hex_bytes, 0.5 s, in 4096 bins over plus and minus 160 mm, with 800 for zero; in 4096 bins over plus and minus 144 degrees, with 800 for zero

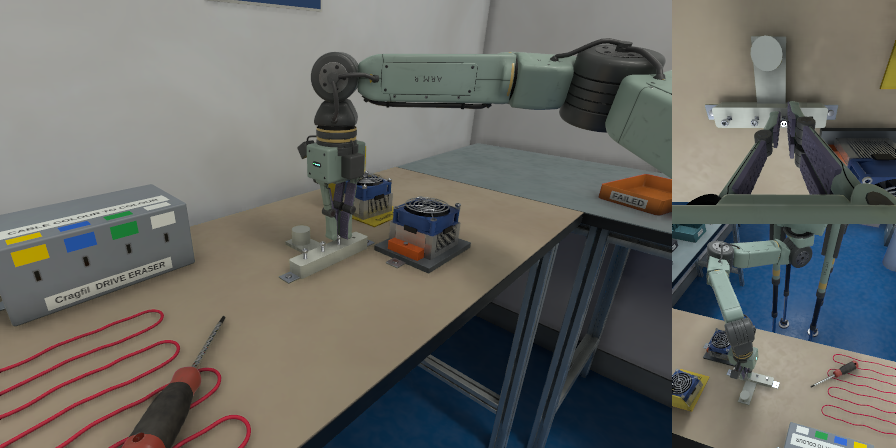R 2 276 622, 0 100 0, 71 0 70, 9. Base. Camera 1128, 0 40 92, 100 -1 0

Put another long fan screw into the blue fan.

7F181C6A08007FF7DDF33800800800
